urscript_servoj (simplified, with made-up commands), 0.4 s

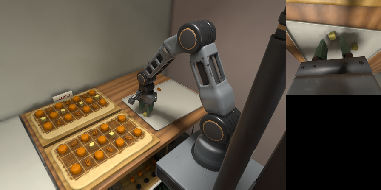R joints 0 24 119 0 38 -102, 452 0 48, 0 0 -100, 98 22 0, 39. Torso joints 487. Base. Camera -134 545 670, 62 -55 -56, -66 -75 1
servoj([0.0000, 0.4199, 2.0709, -0.0035, 0.6553, -1.7889])
rq_move(149)
set_torso([0.487])
set_base([0.000, 0.000, 0.0000])

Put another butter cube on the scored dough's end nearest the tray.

servoj([-0.0019, 0.4496, 2.0742, -0.0044, 0.6226, -1.7859])
rq_move(212)
set_base([0.000, 0.000, 0.0003])
